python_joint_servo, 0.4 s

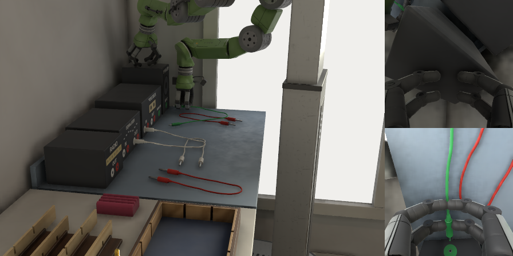R joints 14 -21 34 71 150 100 39, 388 -270 12, 2 1 -100, -12 99 0, 0, tips 19 -6 128, 18 3 128, -18 10 128, -18 -11 128. L joints -42 36 22 37 155 88 63, 561 -242 194, 25 -24 -94, 69 73 0, 25, tips 18 20 130, 18 -21 130, -18 -21 130, -18 20 130. Torso joints 817. Base. Camera -243 1493 546, 30 -90 -31, -95 -32 1
right.servo_j([0.236, -0.369, 0.593, 1.246, 2.613, 1.748, 0.678])
right.gripper.move(0.000)
right.move_thumb(0.019, -0.006, 0.128)
right.move_index(0.018, 0.003, 0.128)
right.move_middle(-0.018, 0.010, 0.128)
right.move_ring(-0.018, -0.011, 0.128)
left.servo_j([-0.737, 0.623, 0.377, 0.639, 2.700, 1.533, 1.103])
left.gripper.move(0.025)
left.move_thumb(0.018, 0.020, 0.130)
left.move_index(0.018, -0.021, 0.130)
left.move_middle(-0.018, -0.021, 0.130)
left.move_ring(-0.018, 0.020, 0.130)
torso.move(0.817)
base.move(0.000, 0.000, 0.000)

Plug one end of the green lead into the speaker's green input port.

right.servo_j([0.218, -0.308, 0.580, 1.202, 2.612, 1.739, 0.683])
right.move_thumb(0.019, 0.011, 0.115)
right.move_index(0.018, -0.023, 0.106)
right.move_middle(-0.018, -0.017, 0.108)
right.move_ring(-0.018, 0.017, 0.107)
left.servo_j([-0.734, 0.618, 0.358, 0.635, 2.715, 1.503, 1.113])
left.gripper.move(0.031)
left.move_thumb(0.018, 0.022, 0.134)
left.move_index(0.018, -0.023, 0.133)
left.move_ring(-0.018, 0.021, 0.130)
